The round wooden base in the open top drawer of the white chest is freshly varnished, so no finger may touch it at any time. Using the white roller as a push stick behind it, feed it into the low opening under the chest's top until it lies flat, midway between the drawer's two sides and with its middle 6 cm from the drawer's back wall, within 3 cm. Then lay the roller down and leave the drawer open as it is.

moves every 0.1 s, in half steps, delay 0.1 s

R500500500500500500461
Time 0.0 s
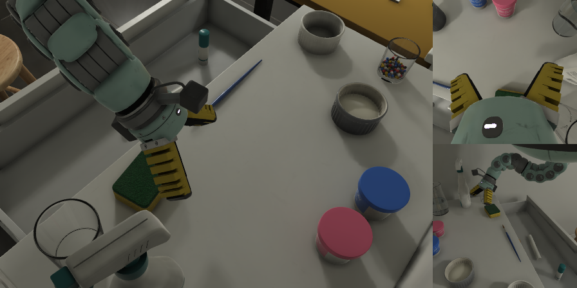C555 R499615326561577483475498403087e448585369

R495502514498496504500
R485506533493492508500
R472508560488486514500
R463508582483480517500
R457512594483476520500e455498578
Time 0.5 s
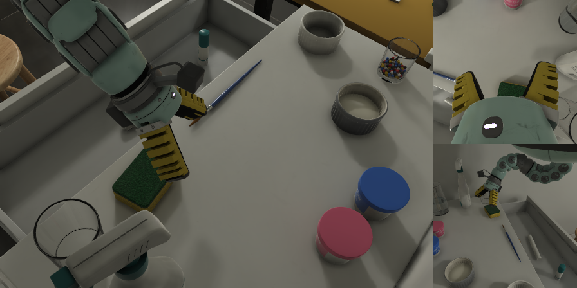C555 R495616334557580482482491402076e445586375

R455520598484474522500e449494579
R463522584489476518500
R475520561494480512500
R482518543498486507500
R485516533496488505500
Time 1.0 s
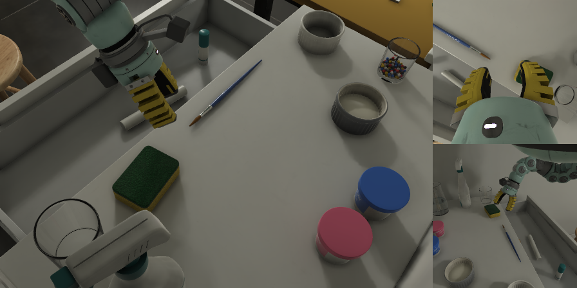C555 R486620354548586483503479402050e435585393

R484518536498488507500e467486519
R482522540498486507500e450470502
R480528547499482508500e446462500
R476532555500480507500e457468509
R474536559502478509500e475486531
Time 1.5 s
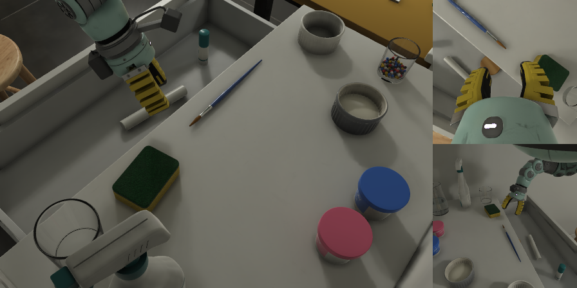C555 R481626364545588487517477404050e426580396

R470546567503472510500e484498539
R467558574504468509500e484506536
R467566574509464508500e482512516
R468568565513464508500
R472570553516464505500
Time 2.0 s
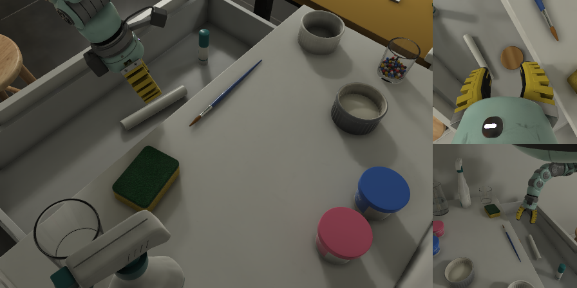C555 R473640381540592502543483411050e420579403

R475572548517466503500
R482570543518468501500
R484564536518472501500e518542494
R489548525516480501500e524536505
R493530518510486500500e522526509
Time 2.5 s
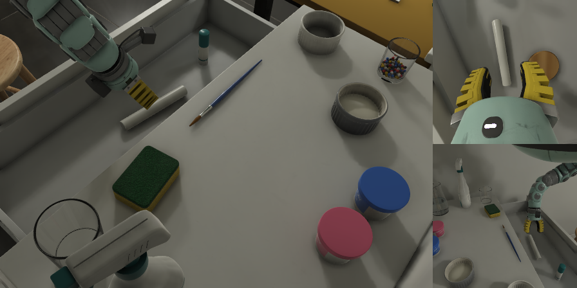C555 R467657393534590527566497425050e420589400

R494514509e512512506
hold
R500500500500500500500
hold
hold
R500516500500502500500e509510508
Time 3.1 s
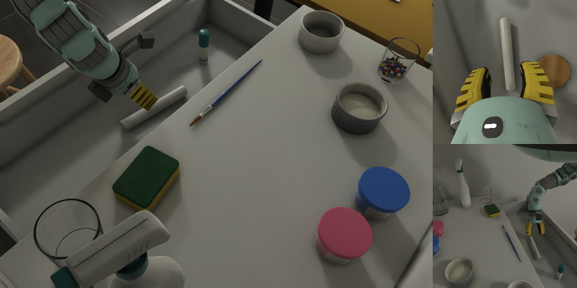C555 R467660394533589531569500428050e423592401

R498538501500504500460e521522515
R499554506500504500460e528528514
R499558506498504501460e530528510
R502552506e528524504
R501544504500502500460e526520501
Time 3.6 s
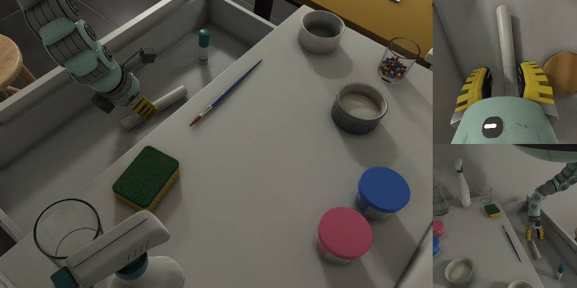C555 R467671396534589531567500426043e428597404

R500528503500500500461e520512500
Re510506500
hold
hold
hold
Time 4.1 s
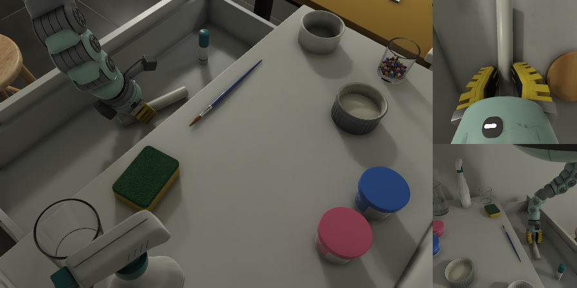C555 R467675396534589530567499426023e432600404

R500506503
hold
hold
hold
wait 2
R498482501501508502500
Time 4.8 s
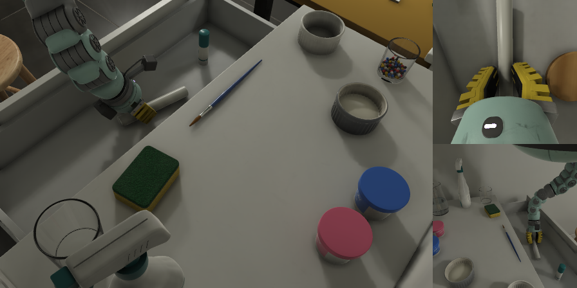C555 R467675396534589530567499426023e432600404

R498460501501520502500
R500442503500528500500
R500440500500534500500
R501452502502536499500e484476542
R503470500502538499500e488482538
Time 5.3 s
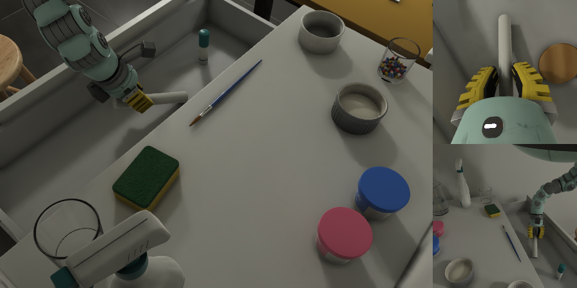C555 R467664396539589523551500414025e428595412

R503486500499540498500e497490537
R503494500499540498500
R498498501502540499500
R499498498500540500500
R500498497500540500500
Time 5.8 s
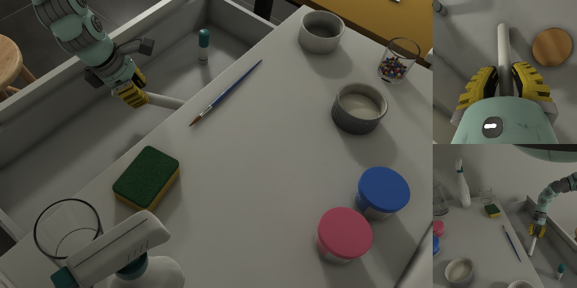C555 R467661396545589509518500402025e427592421

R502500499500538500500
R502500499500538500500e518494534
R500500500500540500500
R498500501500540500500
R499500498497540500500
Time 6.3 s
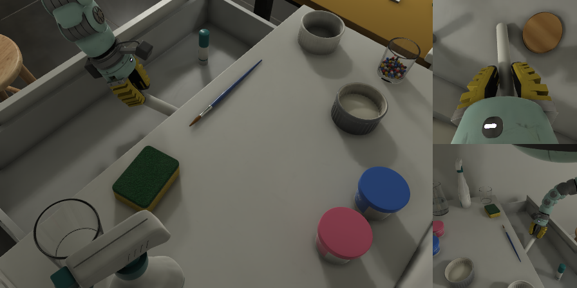C555 R467661396545589493484501401021e432591430

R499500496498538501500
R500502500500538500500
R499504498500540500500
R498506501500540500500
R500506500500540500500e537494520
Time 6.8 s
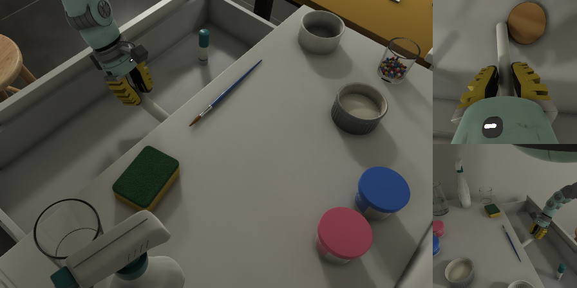C555 R467662395540589478451500413020e441589438

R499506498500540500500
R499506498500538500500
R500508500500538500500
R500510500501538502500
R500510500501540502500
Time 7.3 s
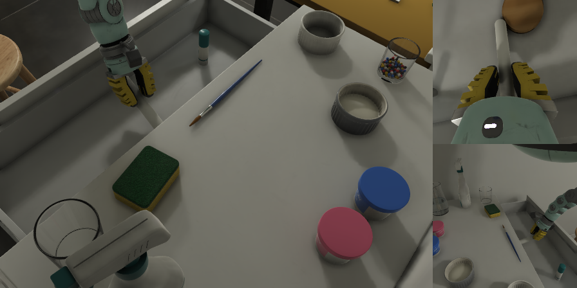C555 R468663395530589466425500434020e451588442

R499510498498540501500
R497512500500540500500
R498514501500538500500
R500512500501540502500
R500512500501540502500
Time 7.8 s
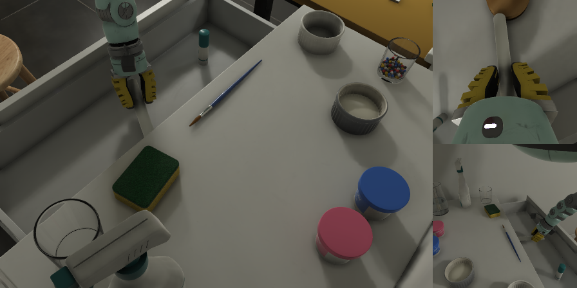C555 R468666395517589458407500463020e461587443

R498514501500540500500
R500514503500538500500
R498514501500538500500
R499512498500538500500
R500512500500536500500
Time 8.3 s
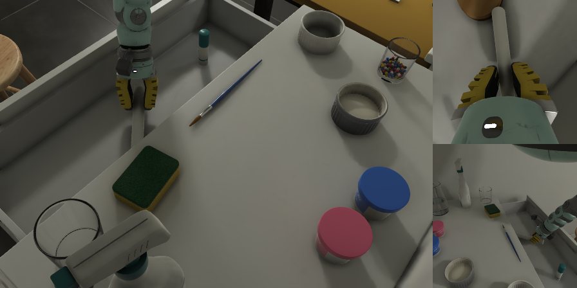C555 R467670395501589454400500497020e470587440

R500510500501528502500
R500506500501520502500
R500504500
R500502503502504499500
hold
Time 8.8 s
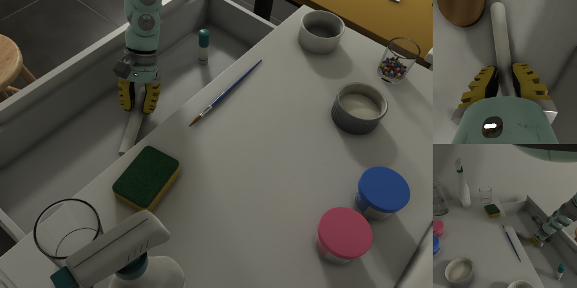C555 R468672395492589455401499515020e475588437

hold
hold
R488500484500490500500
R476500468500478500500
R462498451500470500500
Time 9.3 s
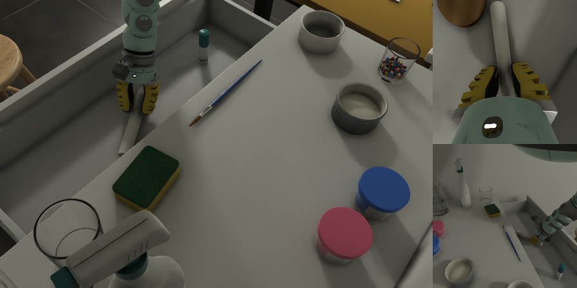C555 R466672393494589455401500512019e475588437

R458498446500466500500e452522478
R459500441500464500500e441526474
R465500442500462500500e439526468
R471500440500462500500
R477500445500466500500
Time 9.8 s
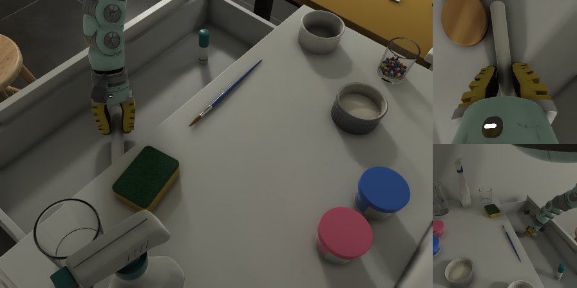C555 R457672380508589456402500481019e463594430

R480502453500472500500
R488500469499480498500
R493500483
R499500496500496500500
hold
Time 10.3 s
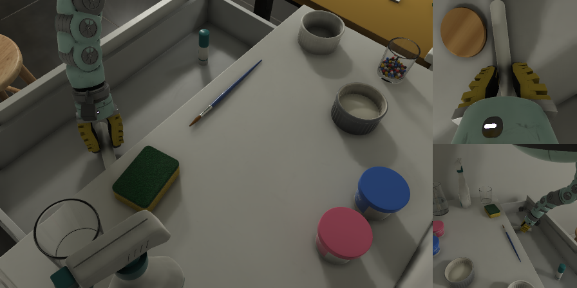C555 R453672371516589457407500463019e454598422

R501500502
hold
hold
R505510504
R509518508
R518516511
